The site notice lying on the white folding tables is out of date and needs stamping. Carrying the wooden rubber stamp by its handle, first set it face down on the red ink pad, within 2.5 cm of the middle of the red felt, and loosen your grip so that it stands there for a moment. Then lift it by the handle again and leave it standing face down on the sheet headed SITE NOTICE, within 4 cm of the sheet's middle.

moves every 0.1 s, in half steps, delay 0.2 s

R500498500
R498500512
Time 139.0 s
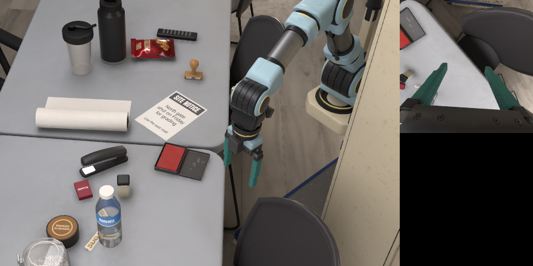C544 R537789513500600500566500425080e589705583

R496500532
R490502559500502500500
R485504585500504500500
R483504600500508500500
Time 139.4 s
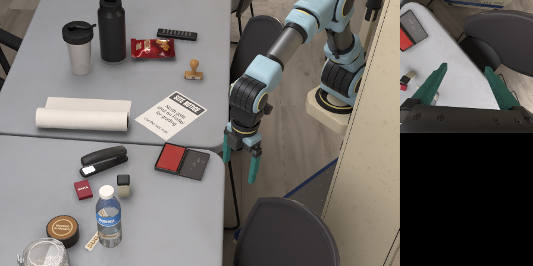C544 R536789517500600500566500425080e590704585

R485504606500512500500
R485506606500514500500
R482506607500516500500
R482504607500516500500
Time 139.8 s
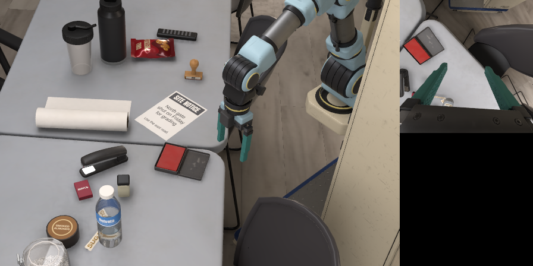C544 R533791539500600499561500421080e594699596

R482504607502516501500
R483506605503516499500
R483506605501516498500
R483506605500516500500
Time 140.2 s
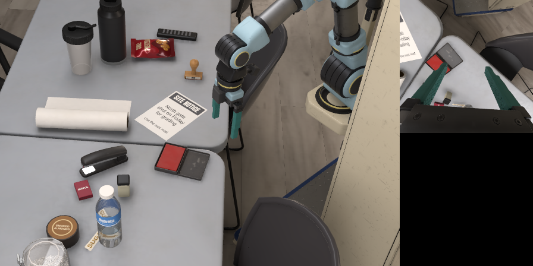C544 R529792562500600500551500414080e599695606

R482506607500516500500
R482506607502516501500
R483506605502516501500
R483506605500516500500
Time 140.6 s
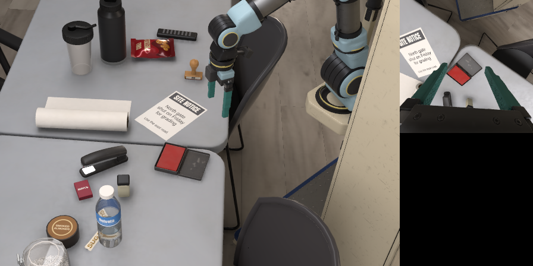C544 R525794585500600499540499408080e602694612

R483506605500516500500
R483506605502516501500
R483506605503518499500
R483506605501518498500
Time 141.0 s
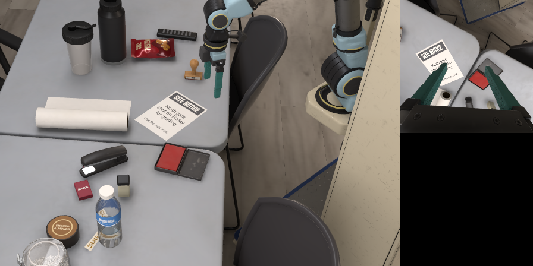C544 R522796608500600499529499404080e603693616

R481506604500516500500
R481508604502516501500
R483510605502516501500
R483514605502516501500
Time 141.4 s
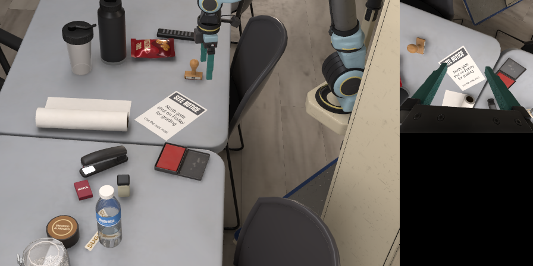C544 R518797630500600499516499401080e599694620

R483518605500516500500
R482524602500514500500
R484532599502514501500
R486544591502512501500
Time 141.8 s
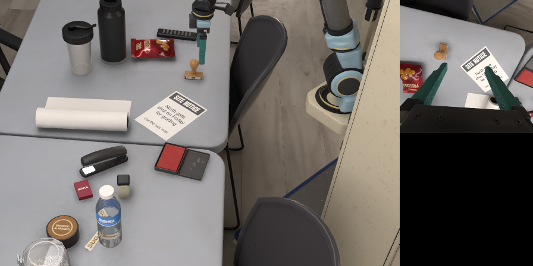C544 R514801653500600499504499400080e591697624

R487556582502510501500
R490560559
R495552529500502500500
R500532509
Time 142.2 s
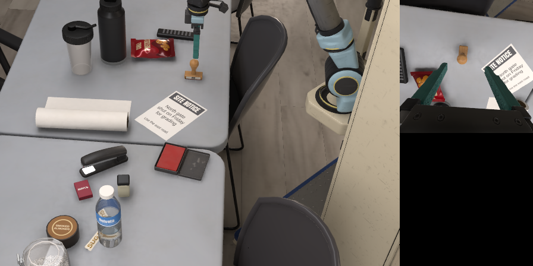C544 R511812672500600500496500400080e579702631

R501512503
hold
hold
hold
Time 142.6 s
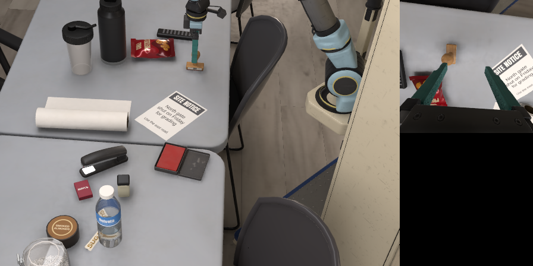C544 R511818675500600500495500400080e574705633

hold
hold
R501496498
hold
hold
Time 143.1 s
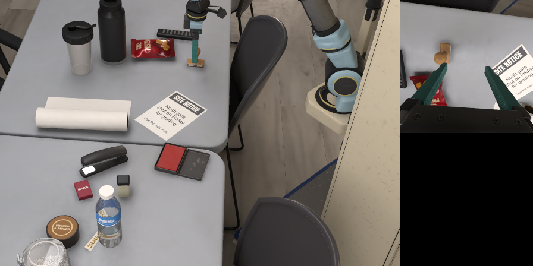C544 R511818675500600500495500400080e574705633

R501500503
R501502514
R502504529
R505510553500502500500
R505520569e476520528
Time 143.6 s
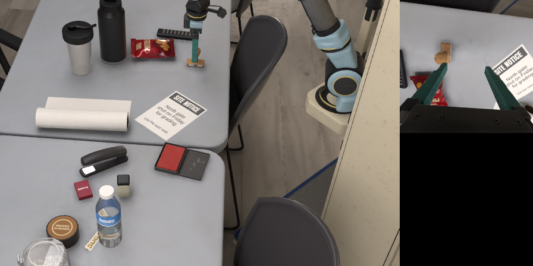C544 R511818676500600500496500400080e573705634

R506538563502504501500
R504554543
R503554524
R501546507499500502460
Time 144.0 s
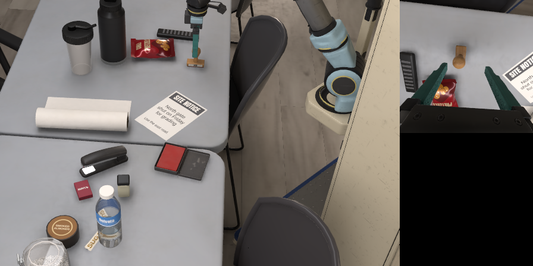C544 R512823688500600500494500400080e569709639

R500534500499500502460
R503524499500500500460
R502512501502500501461
hold
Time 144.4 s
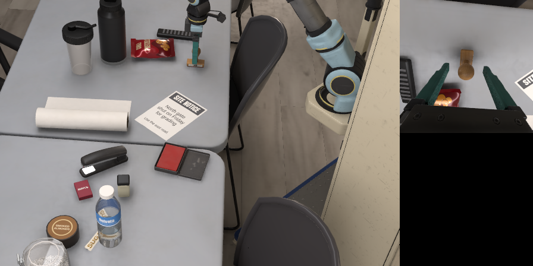C544 R512833691500600500493500400068e564714643

R500498500500500500500
hold
hold
hold
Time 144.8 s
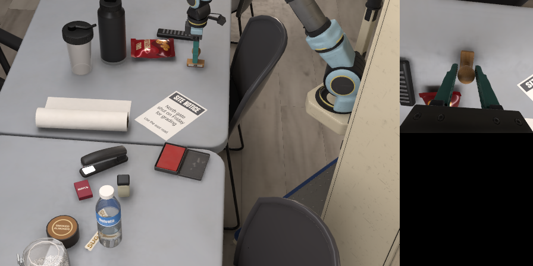C544 R512835691499600500493500400032e563714644

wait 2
R501478498
R499458493
R495442468500494500500
R491442438500488500500
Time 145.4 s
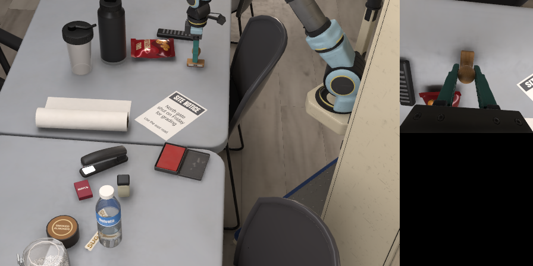C544 R512834691500600500493500400031e564714643

R488458414500478500500
R487480399500468500500
R487494392500462500500
R485498391498460499500
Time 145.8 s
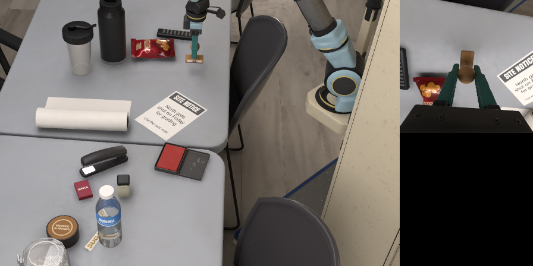C544 R510823679499600500503500400031e570708636

R484498393498460499500
R484498393500458500500
R485498391500458500500
R487498392500460500500
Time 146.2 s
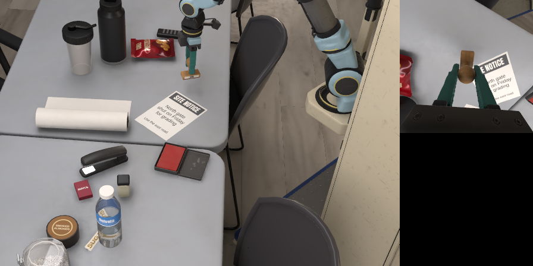C544 R506822656500600500531500405031e573705628

R486498394498460499500
R486498394498460499500
R486500394500460500500
R484500393500458500500
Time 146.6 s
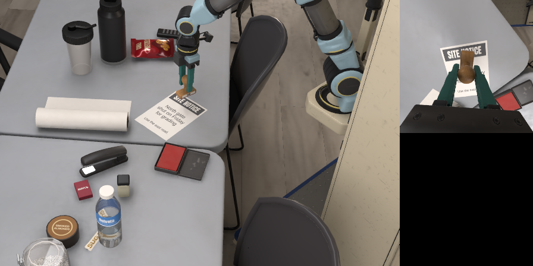C544 R503822632500600500559500419031e574704621

R484498393500458500500
R484498393499460502500
R486498394498460499500e486514460
R486500394498460499500e482518458
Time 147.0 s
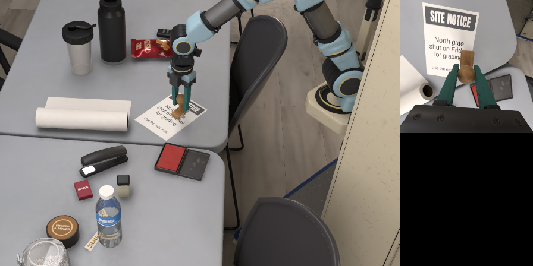C544 R499822609500600500581500442031e572706614

R486500394499468502500e480518462
R486502401500476500500
R488506423500486500500
R492510448499494502500
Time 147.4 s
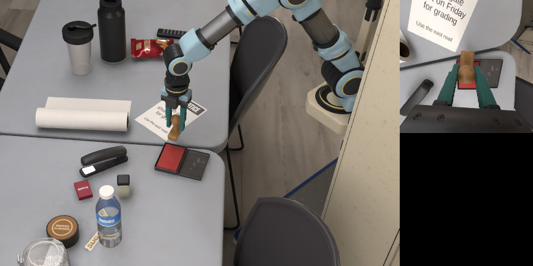C544 R496822586500600500594500467031e568709606

R497506476
hold
hold
hold
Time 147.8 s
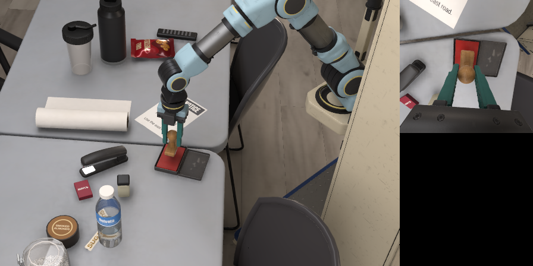C544 R494824573500600500596500473031e565713601

R500498500
R500508500
R498524499
R497532501
R499528502
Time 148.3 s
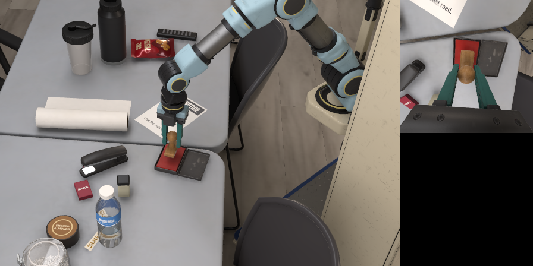C544 R494826573500600500596500473031e565713601

R500518500500500500500
R500512500
R500508500
hold
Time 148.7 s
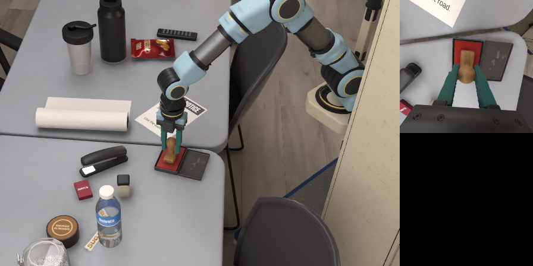C544 R493831573500600500596500473031e562715600

R502504501500500500519
hold
hold
R500498500
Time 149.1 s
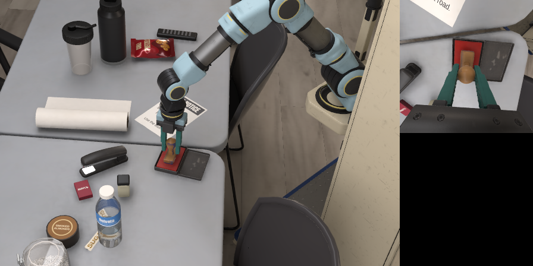C544 R493832573500600500596500473035e562716600

hold
hold
hold
hold
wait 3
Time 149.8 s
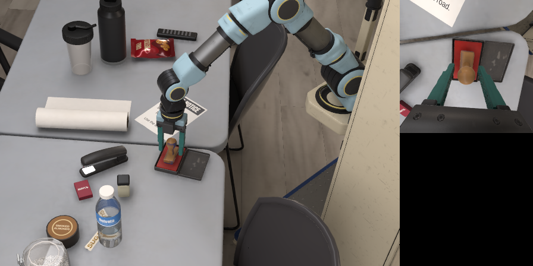C544 R493832573500600500596500473050e561716599

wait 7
R501498503
hold
hold
hold
R500500500500500500479
hold
hold
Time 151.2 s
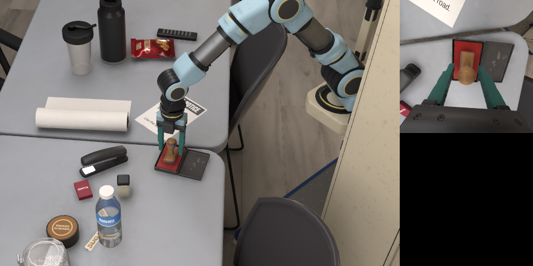C544 R493832573500600500596500473050e561716600

R502498501
hold
hold
R500486500
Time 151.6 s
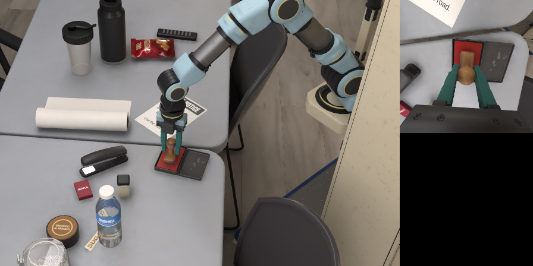C544 R493832573500600500596500473031e561716600

R501466503
R501454528
R500458566
R500470596
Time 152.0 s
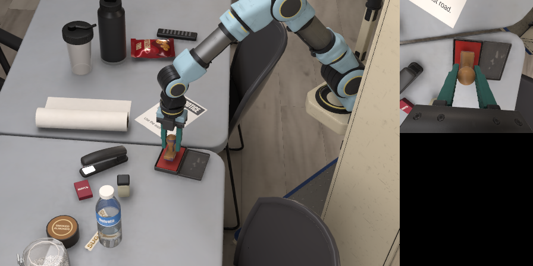C544 R493828574500600500596500473031e563715600

R500484607
R498494611
R499498614
R500502612
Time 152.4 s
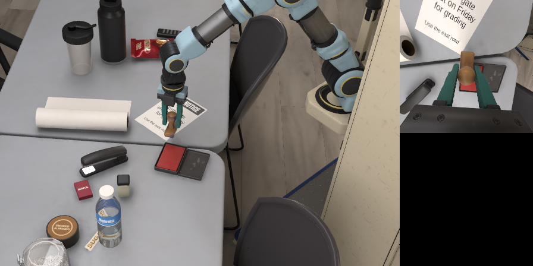C544 R493823595500600500596500473031e567710609

R499508609
R498516590
R500526562
R501524530
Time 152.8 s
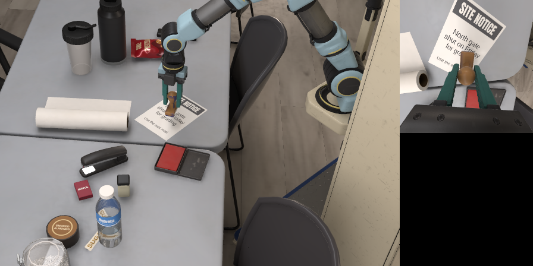C544 R493824618500600500596500473031e567709620

R500512512
hold
hold
hold
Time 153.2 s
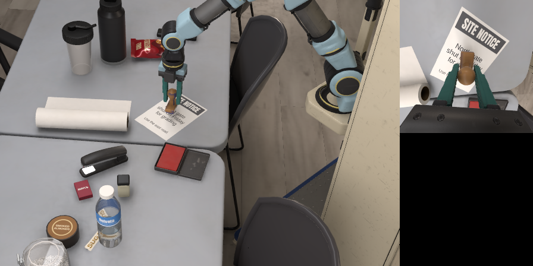C544 R493828625500600500596500473031e565710623

hold
hold
R501496498
hold
R501498498
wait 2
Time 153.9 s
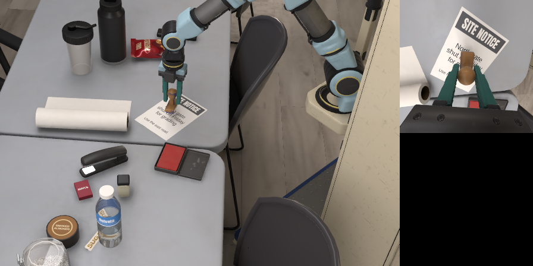C544 R493828624500600500596500473031e565710623

R500516500
R502532501
R502532501
R500524500
R500514500500500500500
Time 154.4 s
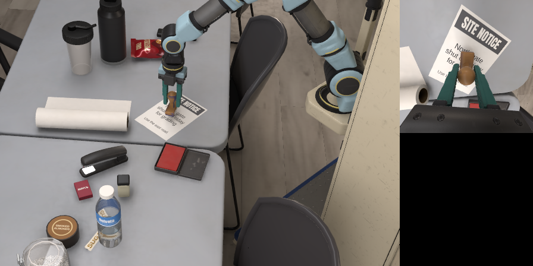C544 R493832624500600500596500473031e563711623

R500506500500500500511
hold
hold
hold
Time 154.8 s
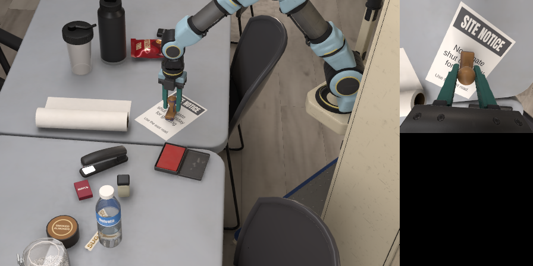C544 R493835624500600500596500473035e561713623

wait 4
R502498501
hold
hold
hold
R502484501500500500538
R502464501
R500438500
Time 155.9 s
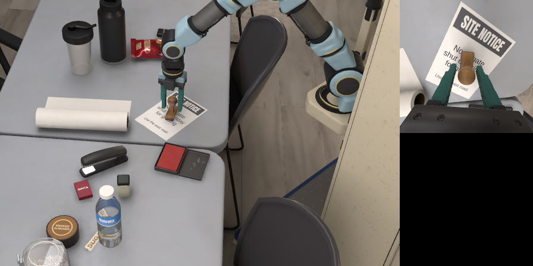C544 R493835624500600500596500473042e561713623

R500420500
R500412500
R500414500
R499432502
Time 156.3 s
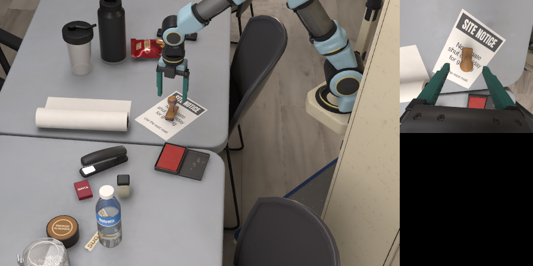C544 R493821624500600500596500473074e567709623

R499454502
R502478501
hold
hold
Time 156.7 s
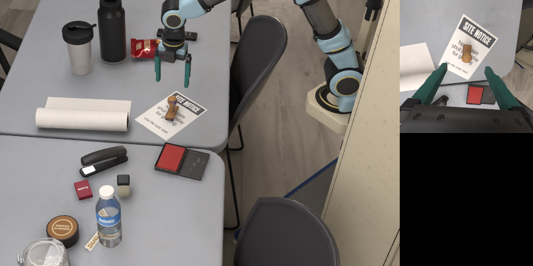C544 R493808624500600500596500473080e573705623

R500498500
hold
hold
hold
hold
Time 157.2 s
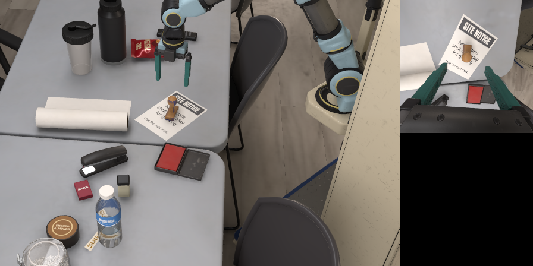C544 R493808624500600500596500473080e573705623

hold
hold
hold
hold
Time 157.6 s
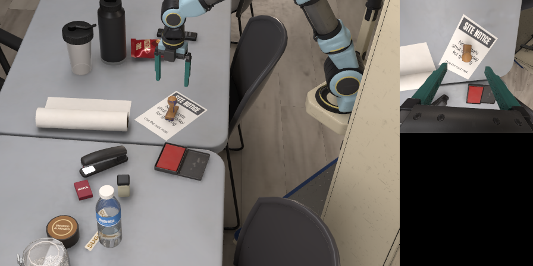C544 R493808624500600500596500473080e573705623

hold
hold
hold
hold
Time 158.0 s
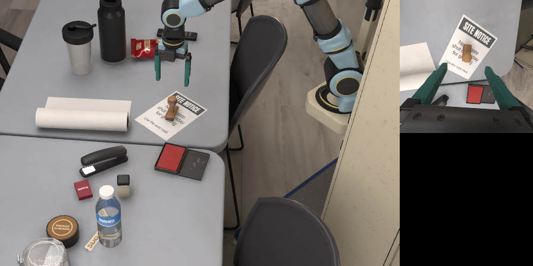C544 R493808624500600500596500473080e573705623

done
